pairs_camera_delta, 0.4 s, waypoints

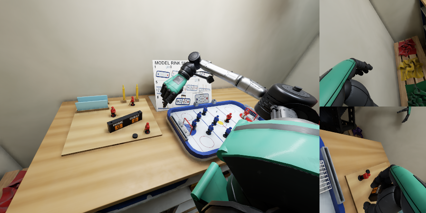R 39 -15 568, -34 71 61, -59 35 -73, 20, tips 14 22 124, 15 72 126, 6 43 74, -10 40 66, -21 39 59. L -522 265 -115, -10 82 56, 71 46 -54, 96, tips 15 12 123, 21 -106 124, 4 -106 125, -13 -107 122, -28 -104 102. Base. Head -46 29. Camera 439, 10 -82 -56

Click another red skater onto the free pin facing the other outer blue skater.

R: position x=-149 y=-14 z=+9 rotation rx=+3.9 ry=-10.8 rz=-6.3 grip=-1 thumb thumb_x=+0 thumb_y=+0 thumb_z=+0 index index_x=-1 index_y=+0 index_z=+0 middle middle_x=+0 middle_y=+1 middle_z=-1 ring ring_x=+0 ring_y=+0 ring_z=-1 little little_x=+0 little_y=+0 little_z=+0 | L: position x=+0 y=+0 z=+0 | base forward=+0 left=+0 turn_left=+0.0 | head pan=+0.2 tilt=+0.0
